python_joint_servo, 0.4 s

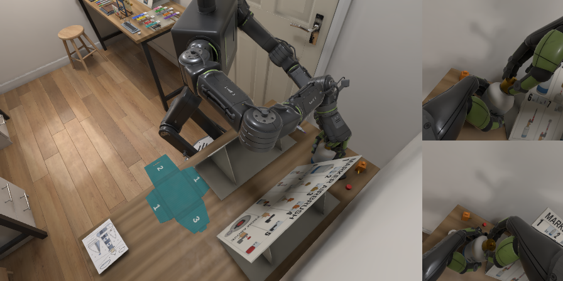R joints 92 46 -102 109 52 -89 108, 517 -244 145, 0 2 -100, 75 -66 -1, 22, tips 16 26 124, 24 63 125, 7 64 125, -10 41 57, -22 41 51. L joints 51 -3 -73 53 106 -19 13, 515 -243 69, -31 -86 -42, -94 33 1, 59, tips 16 -10 124, 21 -84 125, 4 -85 125, -12 -84 121, -28 -80 109. Torso joints 435. Base. Camera 297 -790 825, -24 55 -80, 96 27 -9
right.servo_j([1.603, 0.805, -1.780, 1.894, 0.913, -1.550, 1.889])
right.gripper.move(0.022)
right.move_thumb(0.016, 0.026, 0.124)
right.move_index(0.024, 0.063, 0.125)
right.move_middle(0.007, 0.064, 0.125)
right.move_ring(-0.010, 0.041, 0.057)
right.move_little(-0.022, 0.041, 0.051)
left.servo_j([0.898, -0.045, -1.268, 0.923, 1.843, -0.333, 0.233])
left.gripper.move(0.059)
left.move_thumb(0.016, -0.010, 0.124)
left.move_index(0.021, -0.084, 0.125)
left.move_middle(0.004, -0.085, 0.125)
left.move_ring(-0.012, -0.084, 0.121)
left.move_little(-0.028, -0.080, 0.109)
torso.move(0.435)
base.move(0.000, 0.000, 0.000)

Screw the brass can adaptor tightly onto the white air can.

right.servo_j([1.635, 0.554, -1.837, 1.563, 1.260, -1.868, 2.527])
right.gripper.move(0.007)
right.move_thumb(0.016, 0.039, 0.120)
right.move_index(0.023, 0.057, 0.123)
right.move_middle(0.006, 0.058, 0.123)
right.move_ring(-0.010, 0.043, 0.056)
right.move_little(-0.021, 0.042, 0.051)
left.servo_j([0.897, -0.044, -1.266, 0.920, 1.844, -0.334, 0.229])
left.gripper.move(0.044)
left.move_thumb(0.016, -0.031, 0.121)
left.move_index(0.021, -0.072, 0.124)
left.move_middle(0.004, -0.079, 0.124)
left.move_ring(-0.013, -0.081, 0.121)
torso.move(0.436)
